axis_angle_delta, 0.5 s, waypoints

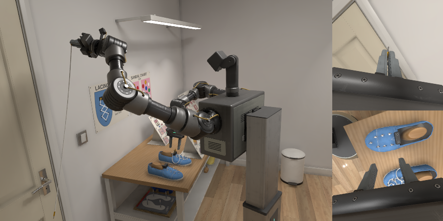R 491 -26 204, 7 14 -99, 96 27 10, 50. L 599 510 907, 93 31 20, 36 -60 -72, 4. Base. Camera -528 1070 852, 68 -69 -25, -73 -68 -7

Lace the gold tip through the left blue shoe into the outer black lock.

right rotation: 0.05 1.00 -0.01 0.1
left position: 0.0 0.0 0.0; gripper: 0.0
base: 0.0 0.0 0.0
